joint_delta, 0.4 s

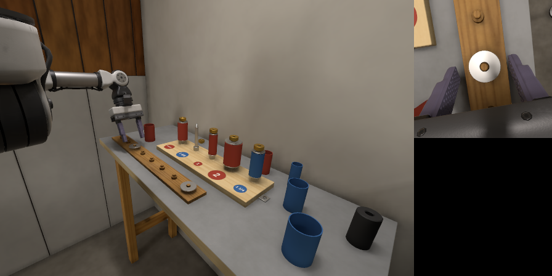R joints -79 92 92 96 65 89 94, 667 198 57, -13 -37 -92, -94 34 0, 60. Torso joints 586. Base. Camera 137 -335 327, 86 36 -35, 40 -92 4

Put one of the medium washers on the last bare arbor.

R502483518498519485507500
